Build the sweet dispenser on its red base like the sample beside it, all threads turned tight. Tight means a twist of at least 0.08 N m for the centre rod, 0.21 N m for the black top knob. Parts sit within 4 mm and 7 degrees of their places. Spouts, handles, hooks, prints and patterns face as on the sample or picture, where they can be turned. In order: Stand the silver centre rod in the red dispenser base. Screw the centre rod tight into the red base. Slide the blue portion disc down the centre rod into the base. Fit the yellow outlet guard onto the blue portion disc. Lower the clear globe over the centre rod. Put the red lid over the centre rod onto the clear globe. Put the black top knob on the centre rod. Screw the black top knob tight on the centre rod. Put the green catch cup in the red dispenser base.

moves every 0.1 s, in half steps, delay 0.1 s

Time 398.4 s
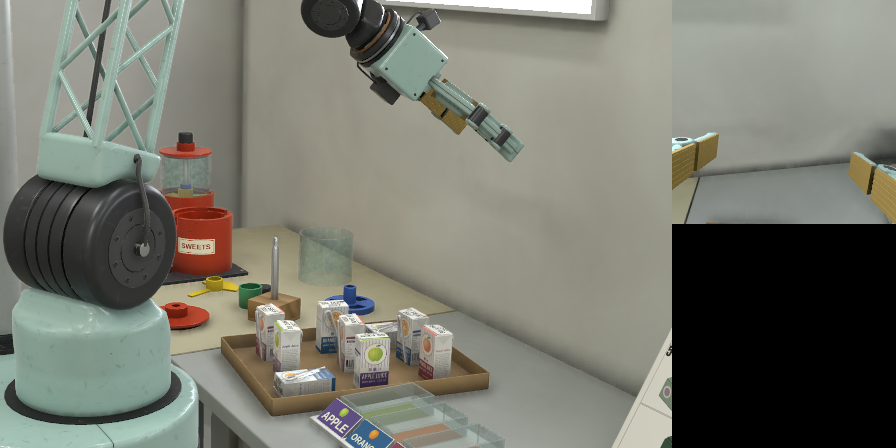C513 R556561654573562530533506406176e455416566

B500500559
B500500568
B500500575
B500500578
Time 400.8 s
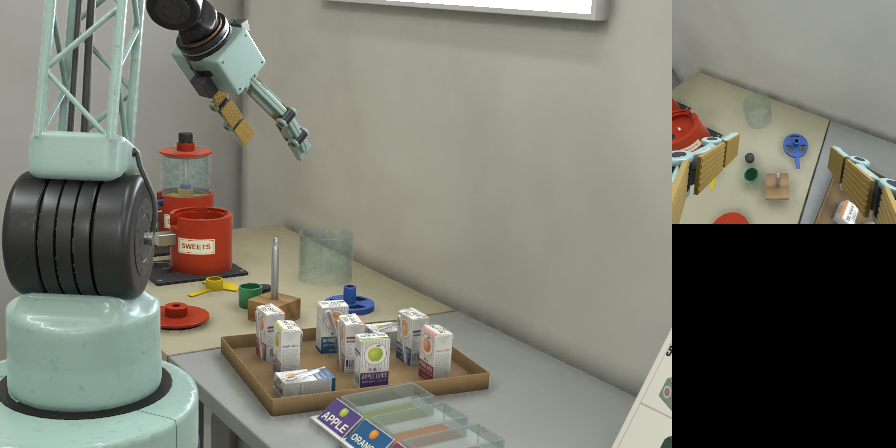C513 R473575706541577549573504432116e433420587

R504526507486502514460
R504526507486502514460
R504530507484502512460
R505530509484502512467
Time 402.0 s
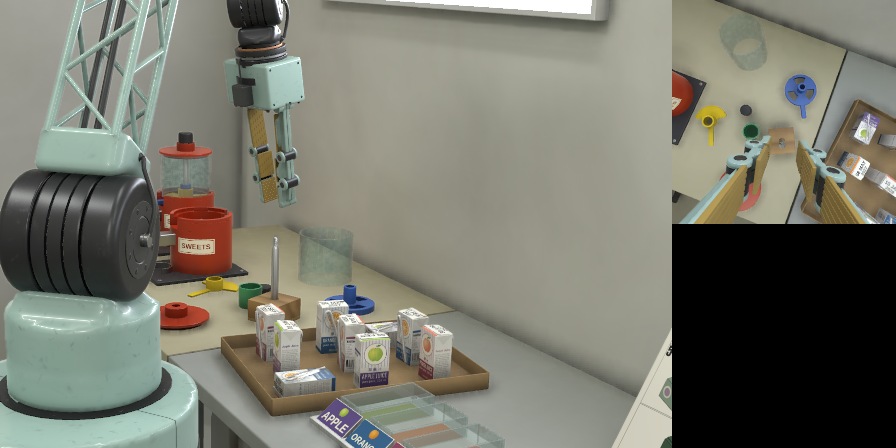C513 R475599711508599507567500426040e449437619

R500560500486502517500
R500540500
R501516499
hold
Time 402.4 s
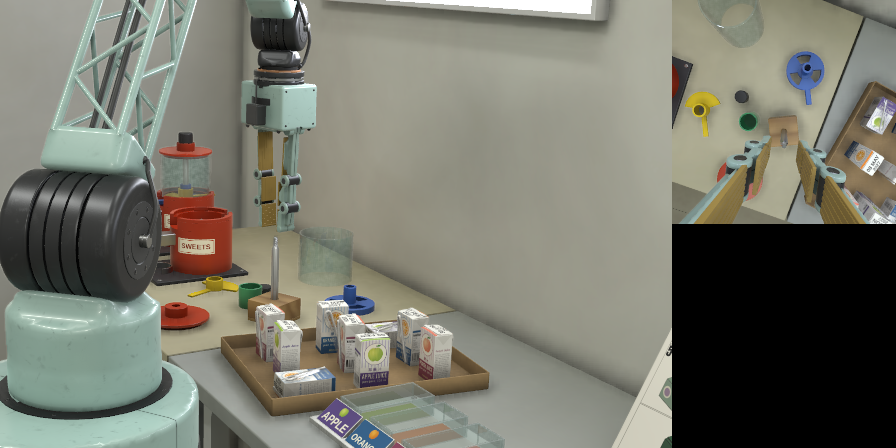C513 R475607711500600500567500425040e453444627

hold
hold
hold
R500514500
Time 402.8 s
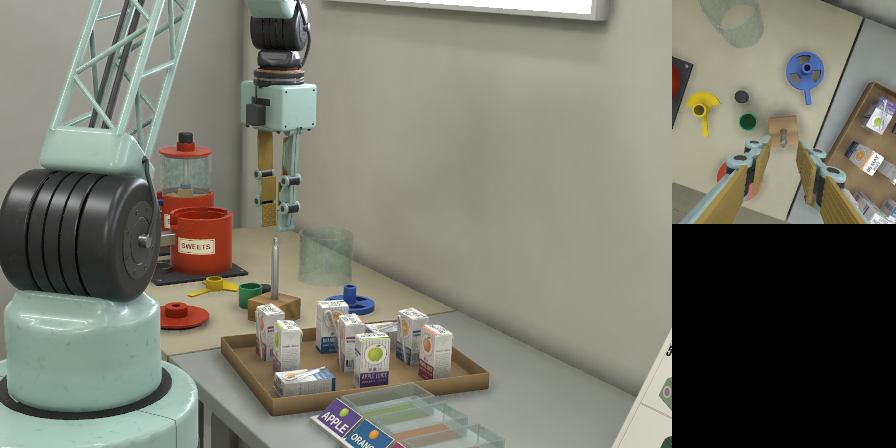C513 R475607711500600500567500425040e453443626

R497532500
R499552501
R499560501
R500558500
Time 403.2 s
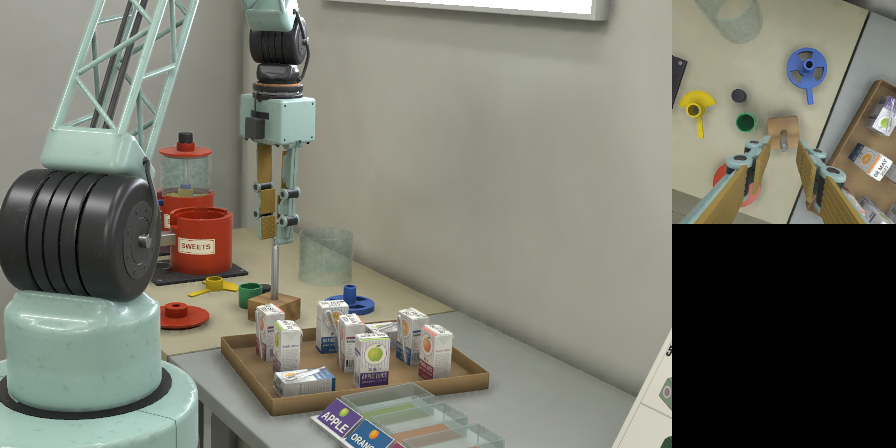C513 R475617711500600500567500425040e454447631

R499550499
R500536500
R500524500
hold
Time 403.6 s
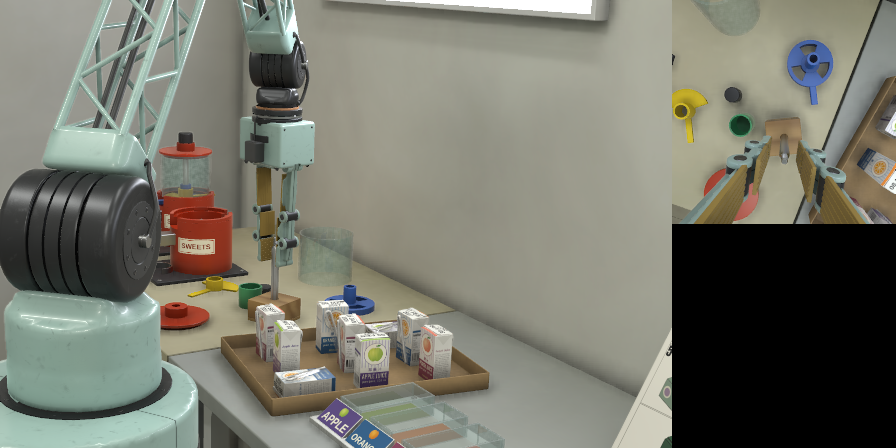C513 R475625711500600500567500425040e455451636

hold
R500498500
hold
R500500500500500500461
hold
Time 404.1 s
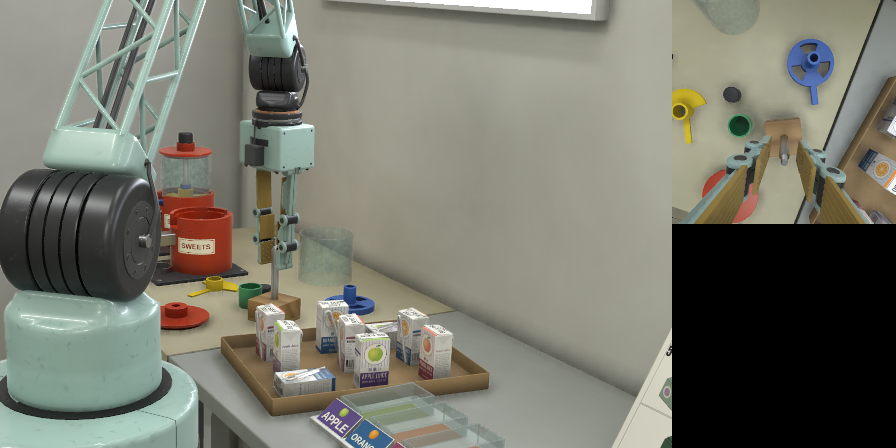C513 R475625711500600500567500425040e455451636

hold
hold
hold
hold
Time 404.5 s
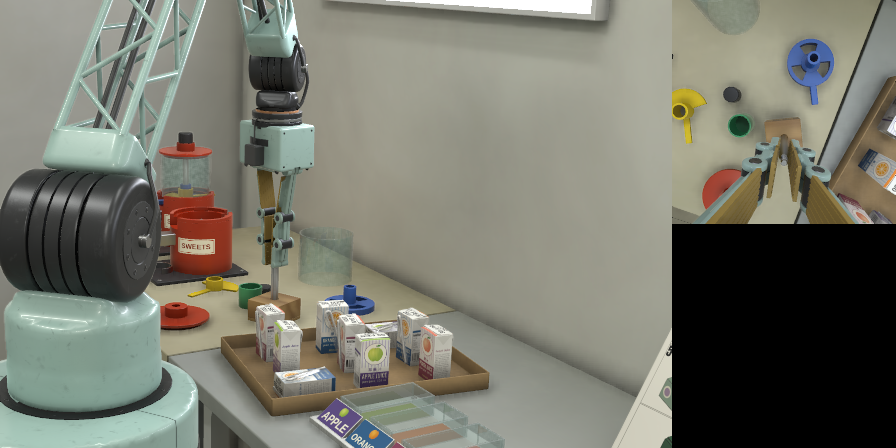C513 R475625711500600500567500425013e455451636

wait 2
R500484500
R500466500
R500446500
R499436504
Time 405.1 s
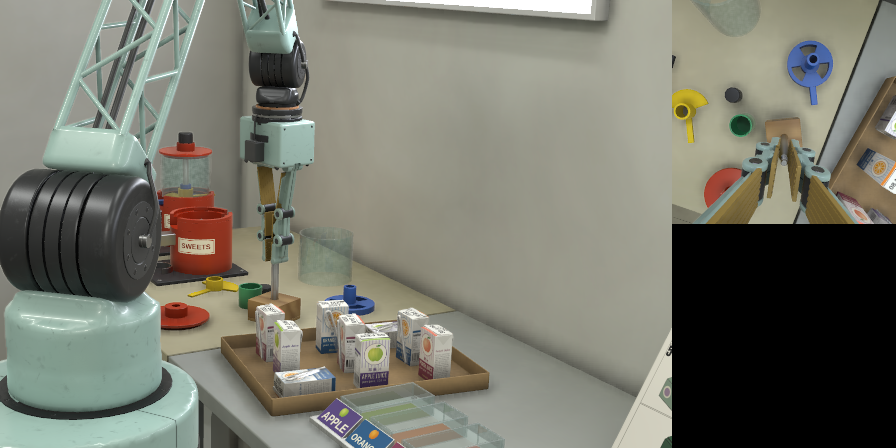C513 R475621711501600500567500425013e455448633

R490424518499496501500
R478416538499494501500
R468424562499490501500
R459436578500484500500
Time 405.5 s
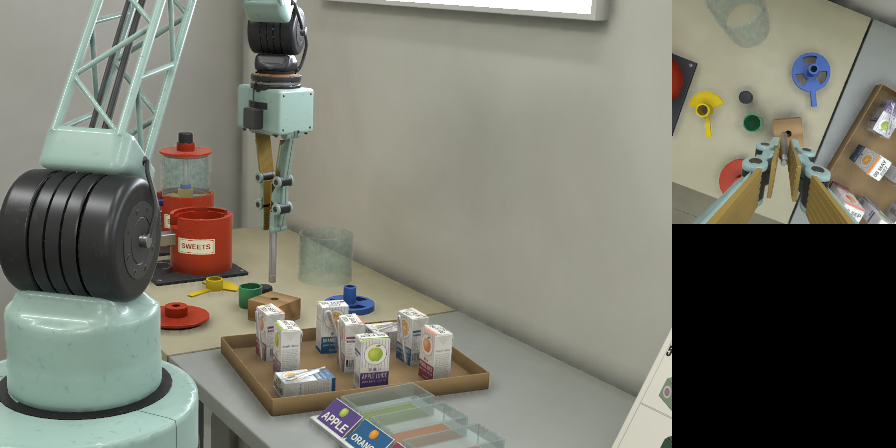C513 R472605716500600500569500427013e451444628

R453452590500480500500
R450458592500478500500
R449466594503478500500
R447470595504476501500
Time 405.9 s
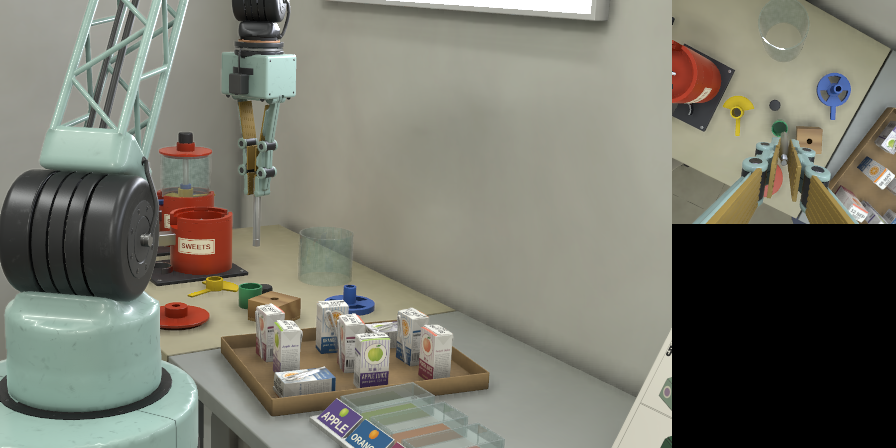C513 R462594734501600498578498438013e445450637

R447474595504476501500
R449476597503478500500
R449480597503478500500
R447482598504478501500
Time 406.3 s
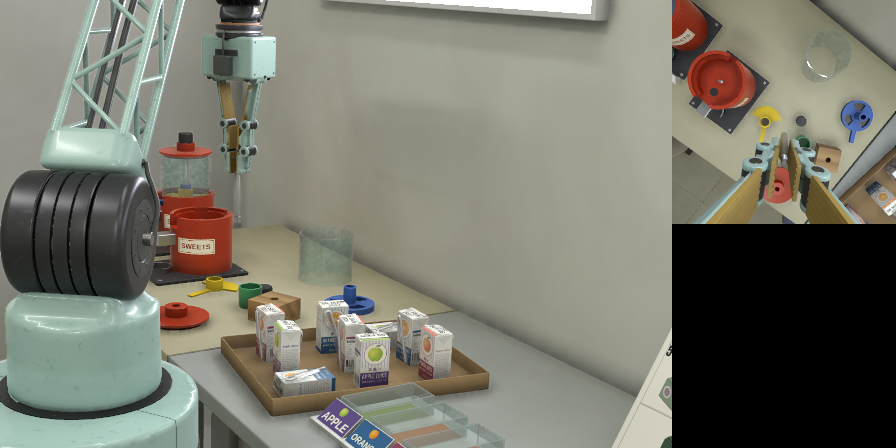C513 R451589753501600498587498451013e440460648

R447486601504478501500
R447490601504478501500
R446500599503478500500
R449512597504480501500
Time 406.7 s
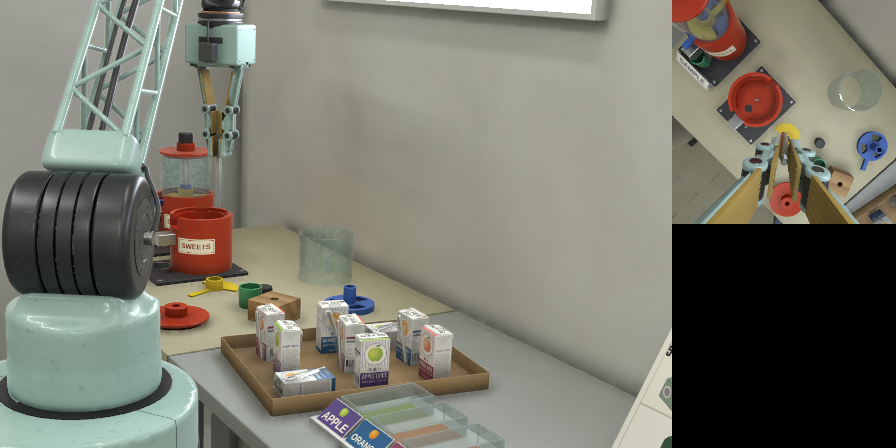C513 R440585773501600498594499466013e434476662

R454536585504486501500
R465554570504492501500
R479556542504496501500
R491542517
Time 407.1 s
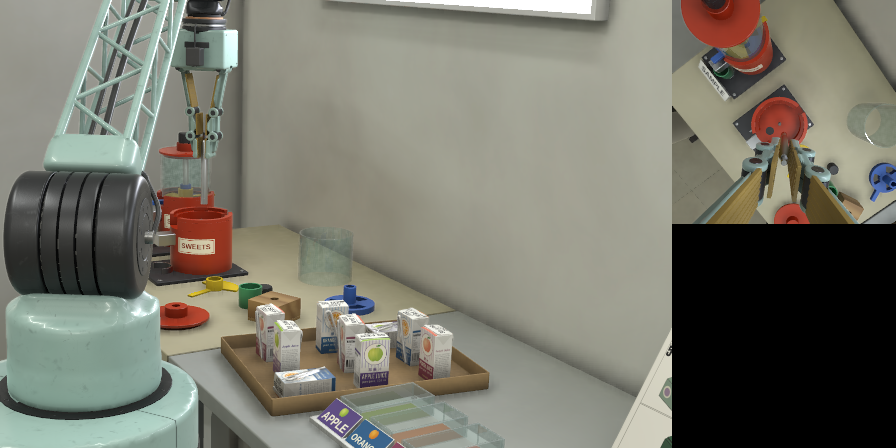C513 R432593789500600498597499475013e430495674

R500520500
R501506499
hold
hold
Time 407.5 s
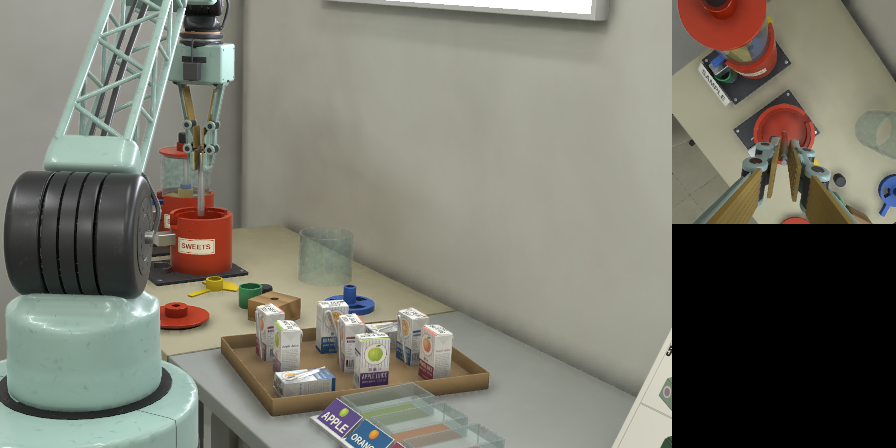C513 R431596790500600500597500475013e430494673

hold
hold
R500502500
R500504500
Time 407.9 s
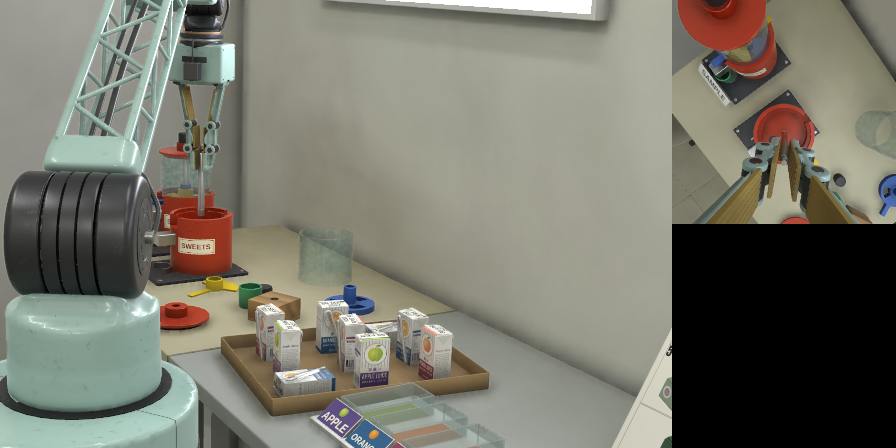C513 R431597790500600500597500475013e430494674

R500506500501500499500
R501508499
R500508500
R500508500
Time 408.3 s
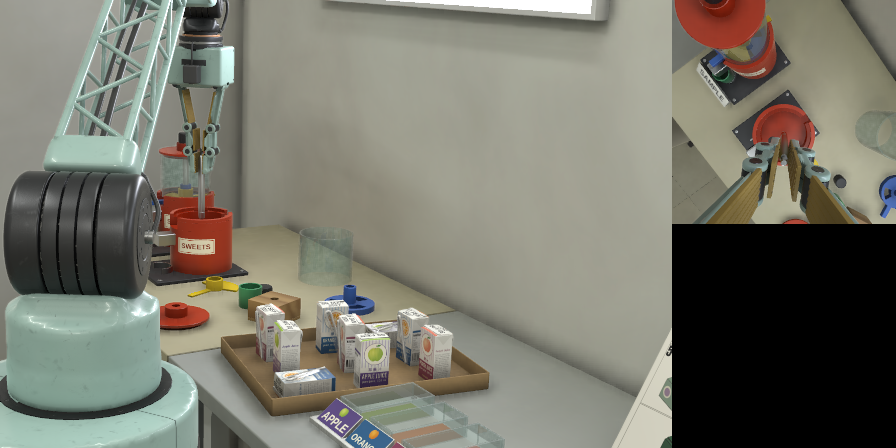C513 R431599790501600500597499475013e430494673

R500510500
R500510500
R500510500
R500508500
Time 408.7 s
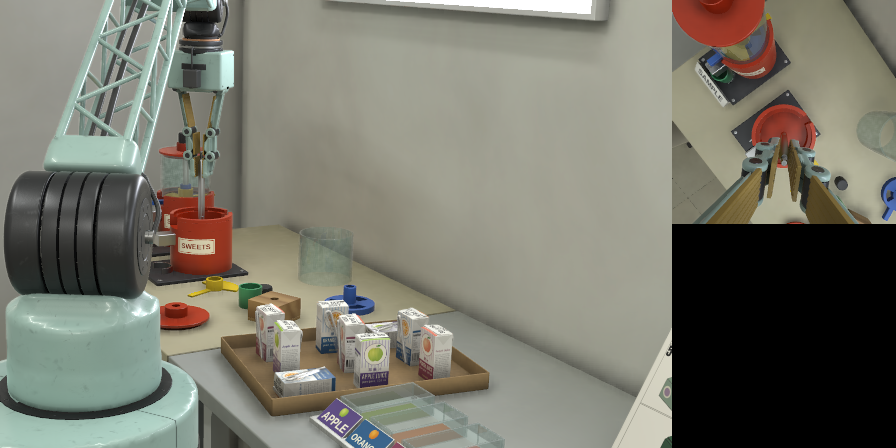C513 R431601790501600500597499475013e430494674

R500498500
hold
hold
hold
hold
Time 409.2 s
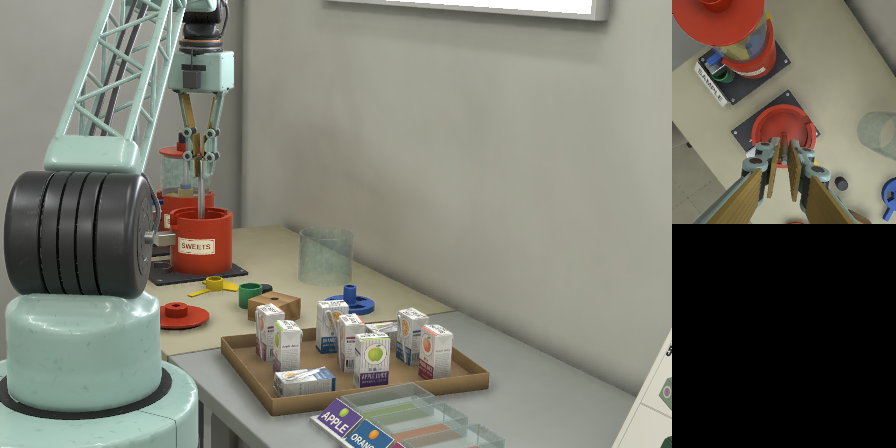C513 R431601790501600500597499475013e430494674

hold
R501498499501534501500
R501498499501568501500
R501498499501584501500
R500498500500586500500
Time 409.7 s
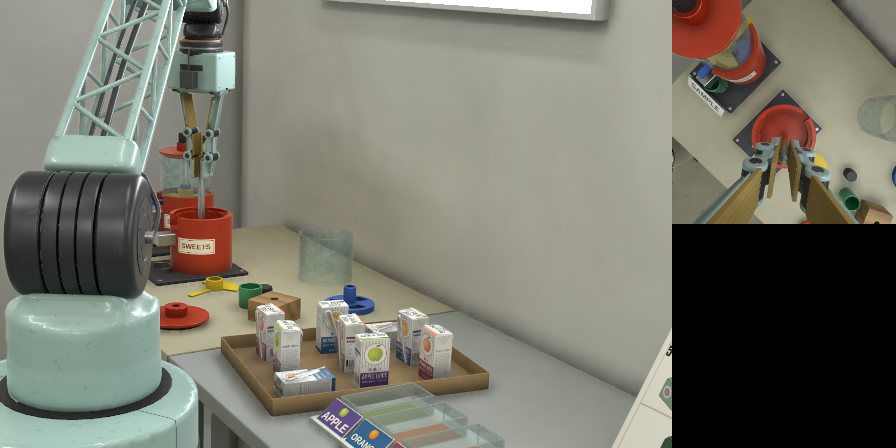C513 R431601790500600501585500447013e430493673

R500498500500586500500
R500498500500586500500
R501498499501586501500
R501498499501586501500
